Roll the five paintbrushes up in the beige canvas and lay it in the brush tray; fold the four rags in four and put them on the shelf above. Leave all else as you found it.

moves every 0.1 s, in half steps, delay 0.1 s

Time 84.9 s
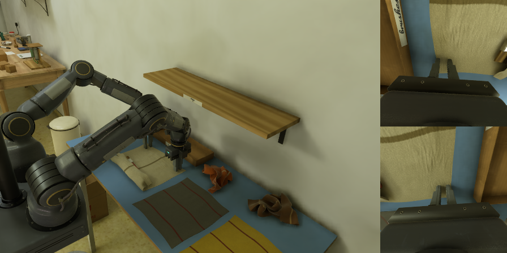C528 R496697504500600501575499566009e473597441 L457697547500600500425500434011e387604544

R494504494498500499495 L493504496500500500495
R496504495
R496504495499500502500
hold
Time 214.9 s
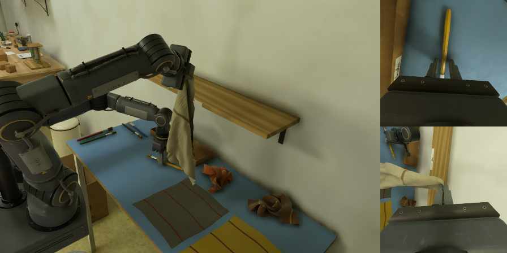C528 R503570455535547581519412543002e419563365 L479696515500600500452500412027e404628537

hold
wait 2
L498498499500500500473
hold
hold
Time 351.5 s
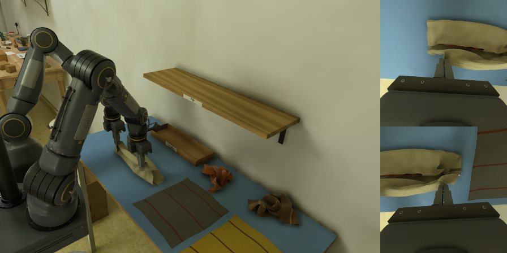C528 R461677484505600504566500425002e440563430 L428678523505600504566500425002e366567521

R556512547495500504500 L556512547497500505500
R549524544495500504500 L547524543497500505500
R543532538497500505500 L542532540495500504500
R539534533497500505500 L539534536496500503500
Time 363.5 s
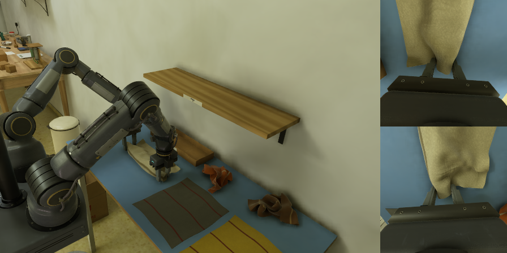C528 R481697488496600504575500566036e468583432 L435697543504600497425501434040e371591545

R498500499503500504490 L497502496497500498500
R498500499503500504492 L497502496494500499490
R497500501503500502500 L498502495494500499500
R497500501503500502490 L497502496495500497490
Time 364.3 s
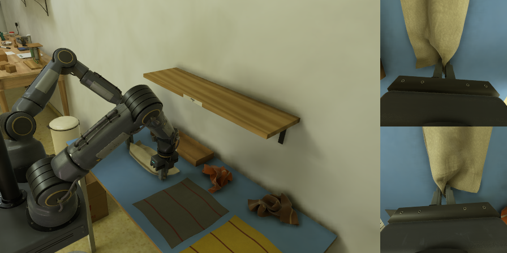C528 R481697488492599509575500566009e470584428 L436697542509599491425501434006e368592547

R498500499503500502495
hold
L497502496498500499490
hold
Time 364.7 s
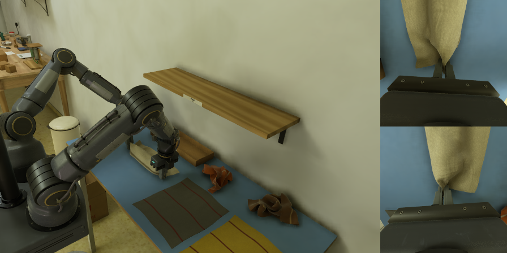C528 R481697488491599511575499566003e471584427 L436697542509599490425501434005e367593548

hold
L498502499499500502500
L498500499
R500496500 L498494499
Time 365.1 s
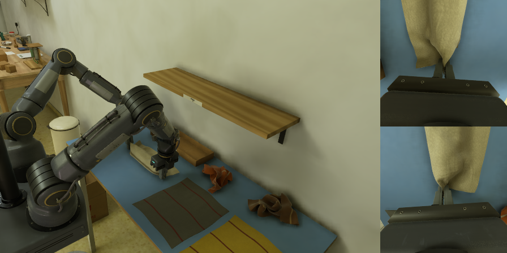C528 R481697488491599511575499566003e471584427 L436697542509599490425500434005e367593548

R502490501499500502500 L500488500498500499500
R502484501 L500482500
R502480501502500501500 L500478500
R503478504 L500478500499500497500
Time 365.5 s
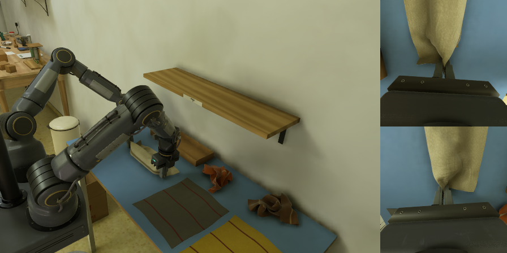C528 R481695489490599511575500566003e471584426 L436695542510599489425500434005e366592548

R503480502502500501500 L502482501
R503480504 L502482501498500499500
R503482502502500501500 L500480500498500499500
R503482502 L500480500498500499500
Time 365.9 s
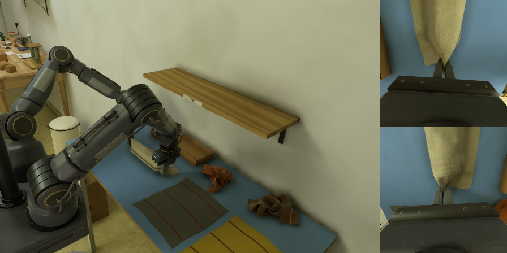C528 R482691489489599512575500566003e470583425 L436691542511599488425500434005e364590547

R502482501502500501500 L500482500498500499500
R500488500
R500494500 L500496500
hold
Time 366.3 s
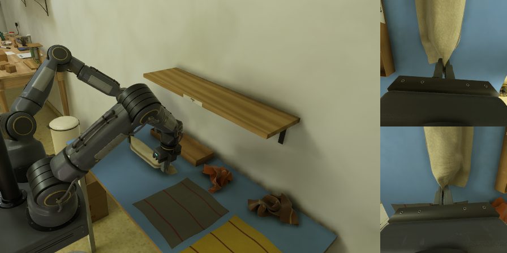C528 R483688490489598513575500566003e470582423 L437688543511599487425500434005e363589547

hold
hold
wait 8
R503490504504500497500 L503488504502500497500
R509480509506500494500 L509478509506500494500
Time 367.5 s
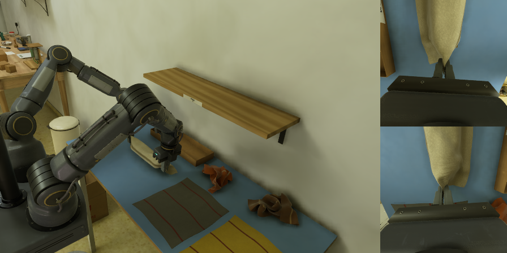C528 R483688490489598513575500566003e470582423 L437688543511599487425500434005e363589547

R512476511507500492500 L511476513507500492500
R513478514507500492500 L511478513507500492500
R513480514506500494500 L511482513507500492500e495500502
R513482514506500494500 L515482515507500492500
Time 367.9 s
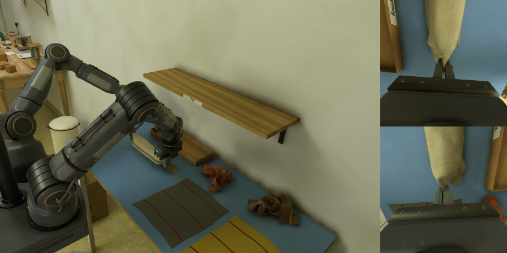C528 R485684493493598517575494566003e468580422 L439684545516598491425506434005e362587546

R515486515507500492500 L514486517507500492500
R514490517507500492500 L514488517507500492500
R515492515507500492500 L514492517507500492500
R515494518508500491500 L517494519508500491500
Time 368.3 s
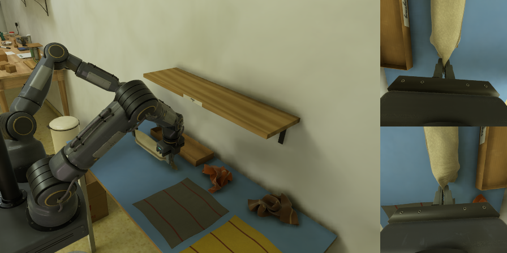C528 R488681496498598522574487566003e467579423 L442681549521598496426513435005e361587546

R517494519508500491500 L517494519508500491500
R517496519509500491500 L517494519508500491500
R519496520509500491500 L519496520509500491500
R520496521508502491500 L519496520509500491500
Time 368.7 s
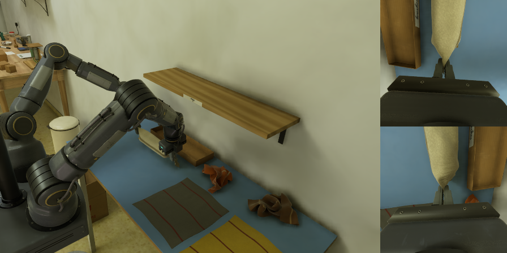C528 R492680500504596527573479565003e467579424 L446680553528596501427522436005e361587545

R520498522508502491500 L520498522508500491500
R518498521508500491500 L518498521508500491500
R511496513 L510498515
hold
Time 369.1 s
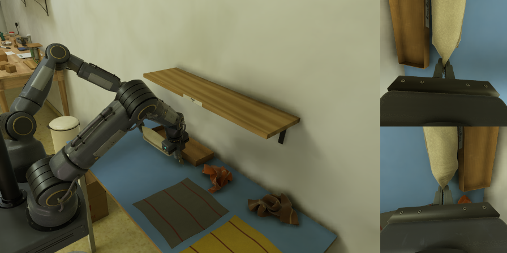C528 R496680505510594532572470563003e467580426 L450680558534594506428530437005e362587546

hold
L499498497
hold
hold
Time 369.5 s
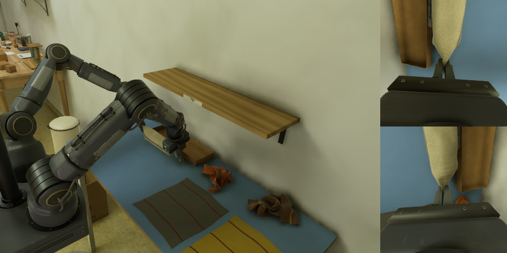C528 R497680506511594533571469563003e467580426 L451680559534594507428531437005e362588546

hold
hold
hold
hold
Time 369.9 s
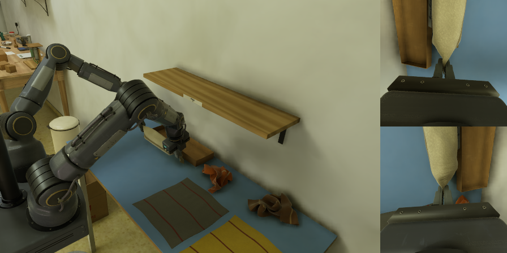C528 R497680506511594533571469563003e467580426 L451680559534594507428531437005e362588546

hold
hold
R513500514506500494500 L513500514506500494500
R527500529510500490500 L527500529509500489500
R533502535511500488500 L533500535510500487500
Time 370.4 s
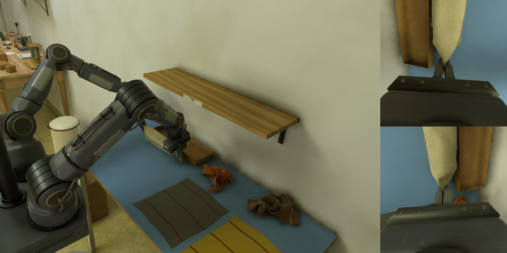C528 R499680508514593535570466562003e467580426 L453680561537593509429534438005e363588546

R532502532510500487500 L532500534511500488500
R531500531510500487500 L531500531511500488500
R532500529511500488500 L532500529511500488500
R533500528509500491500 L530500528509500489500
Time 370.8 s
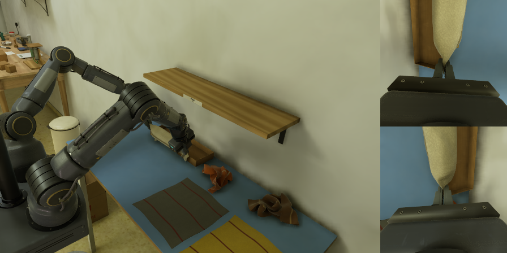C528 R505681514520589541568457560003e468583431 L459681567543589515432543441005e366591547

R531500527506500494500 L531500527507500492500
R531500527506500494500 L530500528506498494500
R529500526506500494500 L529500526505500496500
R526500524505500496500 L526500524505500496500
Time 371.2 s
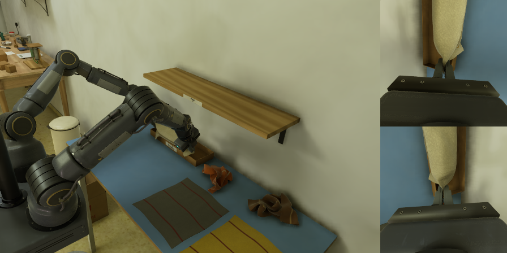C528 R513681521525585546565450557003e470587434 L467681574548585520435550443005e370594547

R523502520503500495500 L523502520505500496500
R519506515 L519504515
R515508511500502500500 L514508512
R511512509 L510512510498500499500
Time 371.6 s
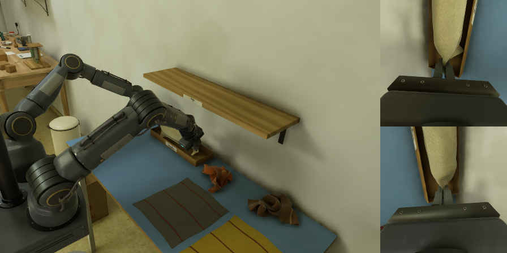C528 R518682526527584547564448557003e472592437 L472683578550584521436553444005e373598548

R509516508499500502500 L509516508497500501500
R508518507498500503500 L509518508496500503500
R509520508497500505500 L509520508496500507500
R508520507494500506500 L508520507494500506500
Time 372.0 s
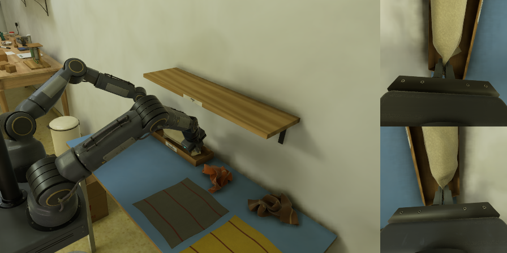C528 R520686528526585546565450557003e474596439 L474686580549585519435550443005e376603550

R506520506493500508500 L507518504494500506500
R504518505493500508500 L504518505494500506500
R505516503494500506500 L504516505493500508500
R505514503494500506500 L504514505493500508500
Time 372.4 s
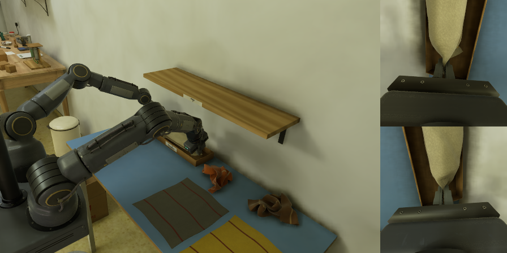C528 R522691529521589541568456559003e476603442 L476691582544588515433544441005e379609551

R504512505494500506500 L503512502494500506500
R504512505494500506500 L503512502494500506500
R503510502494500506500 L502512501494500506500
R500506500 L500506500497500505500
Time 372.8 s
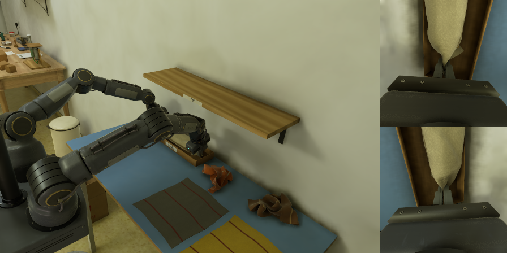C528 R523694530516591537570462561003e477609445 L477694583540591511430538439005e383615551

R498500499499500502500
hold
hold
hold
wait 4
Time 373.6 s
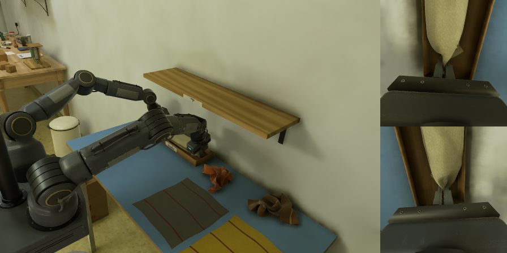C528 R523695530515592536570464562003e477611446 L477695583538592510430536438005e385617550

hold
R499498497501500498508 L498498499501500498510
R499498497501500498519 L498498499502500497517
R499496497501500498500 L498496499
R499494497504500497529 L497498498501500498519
R499494497 L496500500503500499500
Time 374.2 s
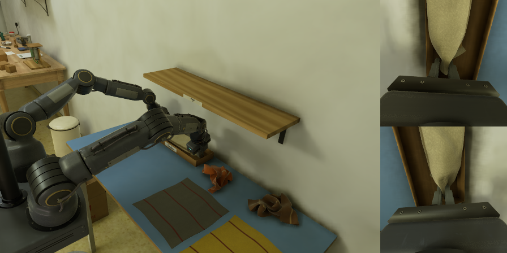C528 R523694530516592537570463561014e477610446 L477694583539591511430538439021e384616550

R500496496502500497500 L495500502504500497500
R502490492505500491500 L490490506507500492500
R503480486510500487500 L483480509511500488500
R500468479512500486500 L479468504512500486500e463466509
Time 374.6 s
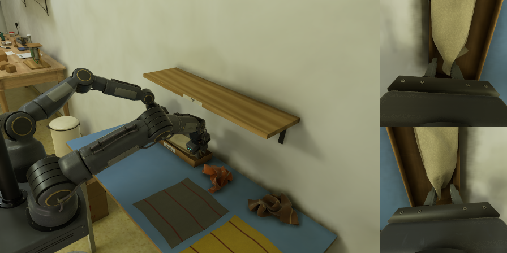C528 R524693530519590539569459560032e477607444 L477693584542590513431541440033e382614551

R499464474512500486500 L479464497512500486500e466462504
R495466472509500489500 L477468492510498490500e472460496
R490470469504500493500 L478470483507498495500
R486472464503502495500 L477470476505498498500
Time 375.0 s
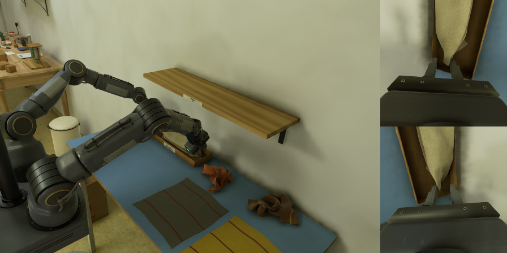C528 R524687525527584547564448556032e475597437 L472687584550584521436552443033e374605551

R480474459500502496500 L471472470504500500500
R474474453500502496500 L462474465505500498500
R471476454500502496500 L460478466504498497500
R480486470 L474486476
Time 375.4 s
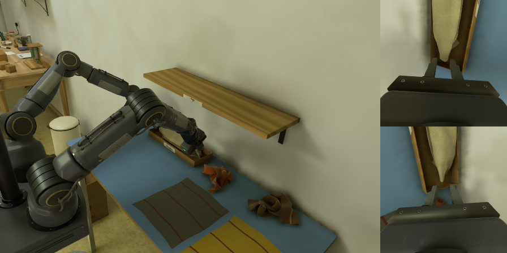C528 R520681517531583547563445555032e471587432 L466681578551582525437555445033e370594547

R491494488
L499500497
hold
R498496492500500500503 L498496492502500501503
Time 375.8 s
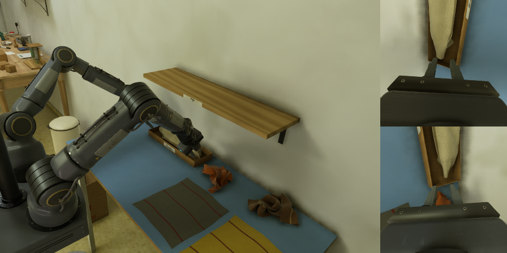C528 R517679513532582547563444555032e469583430 L463680575551582526438556445033e368590545

R495490460495500504500 L495490460496500507500
R492484424490500510505 L489482425491500511504
R491480406486500513500 L489478405489500515500
R490482403486500513500 L490482403488500516503
